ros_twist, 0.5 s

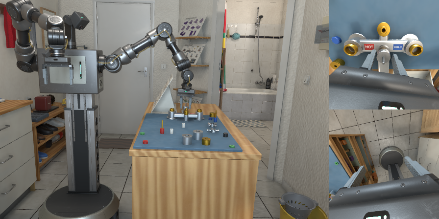R 452 61 1144, 0 0 -100, 0 -100 0, 110. L 43 729 950, 0 -1 -100, -27 -96 1, 45. Base. Camera 1725 524 1292, -98 4 -21, 3 100 3

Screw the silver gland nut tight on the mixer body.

right_twist: {linear: {x: 0.000, y: 0.000, z: 0.000}, angular: {x: 0.00, y: 0.00, z: 0.00}}
right_gripper: {position: 0.110}
left_twist: {linear: {x: -0.002, y: -0.001, z: 0.000}, angular: {x: -0.01, y: 0.00, z: 2.08}}
left_gripper: {position: 0.045}
cmd_vel: {linear: {x: 0.000, y: 0.000}, angular: {z: 0.000}}
